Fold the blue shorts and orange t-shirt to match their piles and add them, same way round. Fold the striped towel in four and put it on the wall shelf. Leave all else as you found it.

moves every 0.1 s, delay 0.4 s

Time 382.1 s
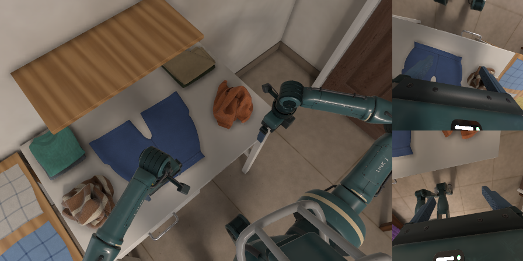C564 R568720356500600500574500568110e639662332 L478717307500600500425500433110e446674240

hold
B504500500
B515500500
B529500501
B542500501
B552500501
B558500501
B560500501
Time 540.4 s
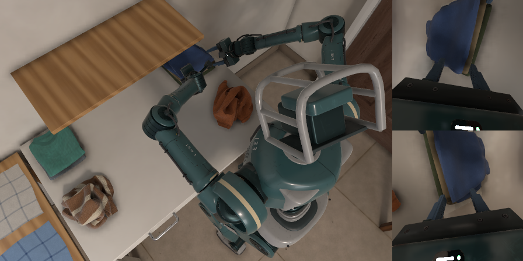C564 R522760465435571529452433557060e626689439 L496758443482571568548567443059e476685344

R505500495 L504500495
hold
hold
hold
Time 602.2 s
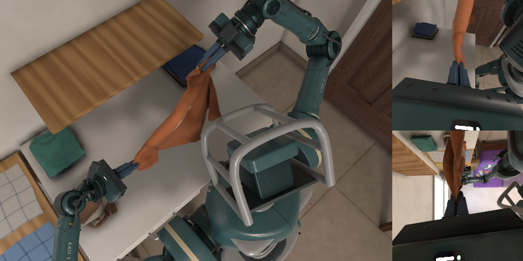C564 R503645363429548449566520427004e599666402 L459707323564543564567510426002e429696213

R488491489500500501500 L507509509502500496500
R494495495 L503505505501500498500
R498498499
hold
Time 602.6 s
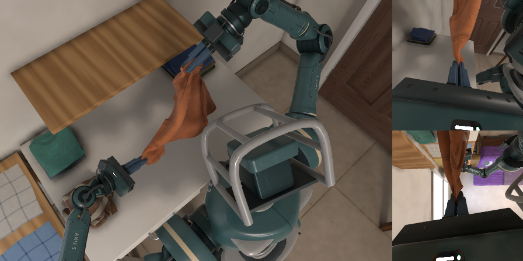C564 R494638357428547448566520427004e590659401 L464715329568533565567508426002e426698218

hold
hold
L500500500500500500540
L500501499500500500540
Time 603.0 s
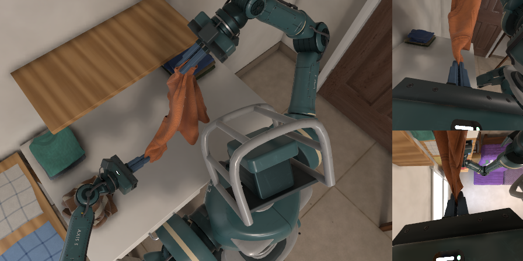C564 R492637356428546448565521427004e588658400 L464716331569531565567507426002e426699219

L500501499500500500537
L500501499
hold
hold
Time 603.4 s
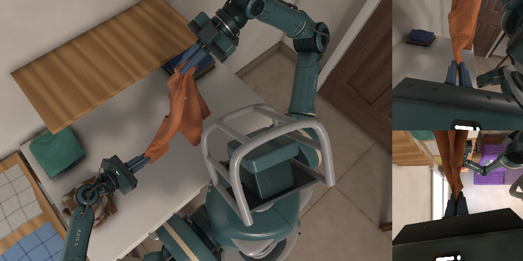C564 R492637356428546448565521427004e588658400 L464716330569531565567507426017e426699219

hold
hold
hold
L498499501501502499500
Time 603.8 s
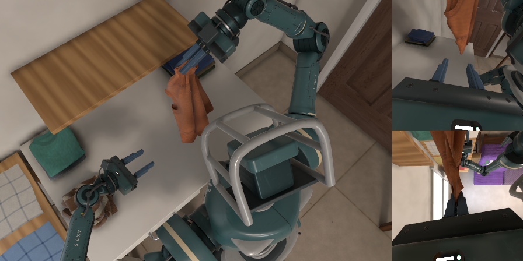C564 R492637356428546448565521427004e588658400 L464716330569531565567507426045e426699219

L496499502501504498503
L493498504501507496500
L492497505501509495504
L492497505501509495500
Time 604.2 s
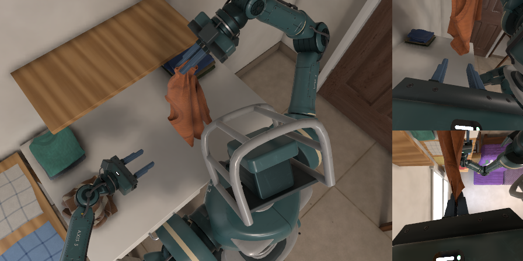C564 R493637355428546448565521427004e588658400 L464716330570530565566507425045e426699219

L492498505502509496500e492501517
L493498504502507497500
L495499503501505497500
L497500501500503498500
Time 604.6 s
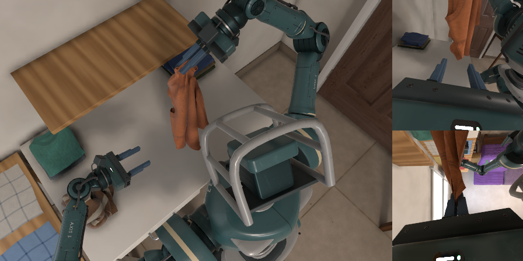C564 R492637356428546448565521427004e588658400 L461715332579525556557504418049e422700226

hold
L500499500
hold
hold
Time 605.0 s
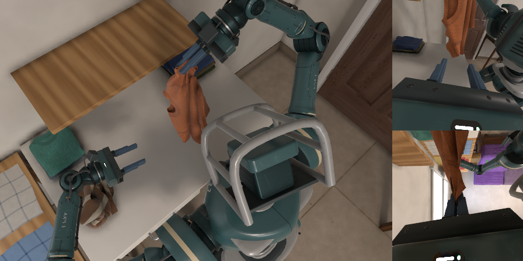C564 R492637356428546448565521427004e588658400 L458715333584520550550503413049e420701231

hold
hold
hold
hold
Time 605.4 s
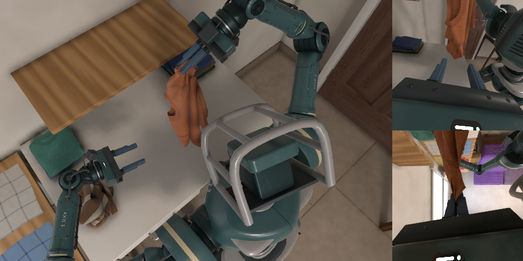C564 R492637356428546448565521427004e588658400 L458714333584520550550503413049e420701231

hold
hold
hold
hold
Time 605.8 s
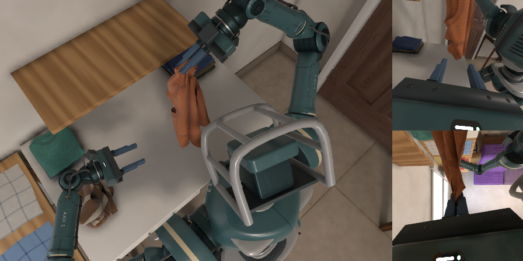C564 R492637356428546448565521427004e588658400 L458714333584520550550503413049e420701231

hold
hold
hold
hold
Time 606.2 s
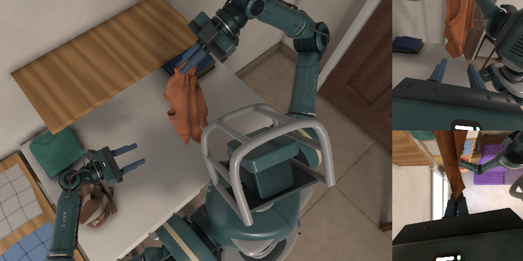C564 R492637356428546448565521427004e588658400 L458714333584520550550503413049e420701231

hold
hold
hold
hold
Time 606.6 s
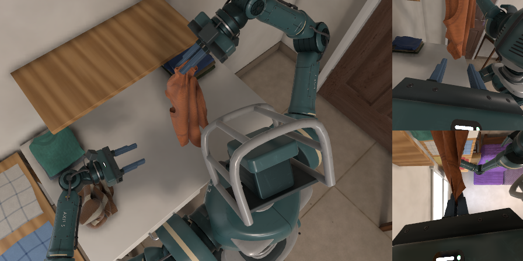C564 R492637356428546448565521427004e588658400 L458714333584520550550503413049e420701231

hold
hold
hold
hold
